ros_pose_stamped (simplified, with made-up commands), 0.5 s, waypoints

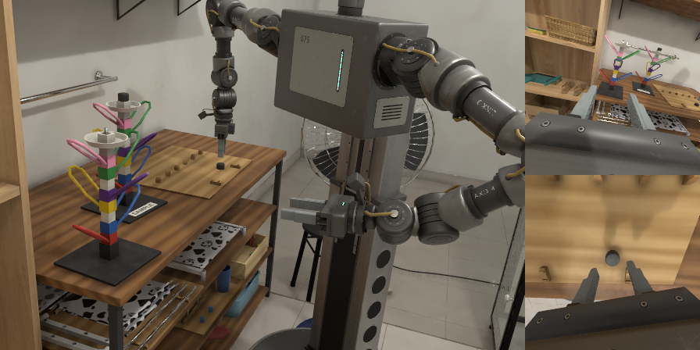R 13 -627 77, 0 0 -100, -63 -78 0, 50. L 379 236 267, 57 -82 -8, -82 -57 0, 54. Base. Camera 1026 981 703, -57 -75 -35, -81 58 8
right_pose: {position: {x: 0.0126, y: -0.6269, z: 0.0769}, orientation: {x: -0.943, y: 0.334, z: 0.002, w: 0.001}}
right_gripper: {position: 0.0498}
left_pose: {position: {x: 0.3793, y: 0.2355, z: 0.2670}, orientation: {x: 0.651, y: -0.340, z: 0.602, w: 0.312}}
left_gripper: {position: 0.0539}
base: {forward: 0.0000, left: 0.0000, turn_left: 0.000}

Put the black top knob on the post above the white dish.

right_pose: {position: {x: 0.0139, y: -0.6288, z: 0.0260}, orientation: {x: -0.943, y: 0.334, z: 0.002, w: 0.001}}
left_pose: {position: {x: 0.3794, y: 0.2358, z: 0.2669}, orientation: {x: 0.651, y: -0.340, z: 0.602, w: 0.312}}
base: {forward: 0.0003, left: -0.0001, turn_left: 0.000}
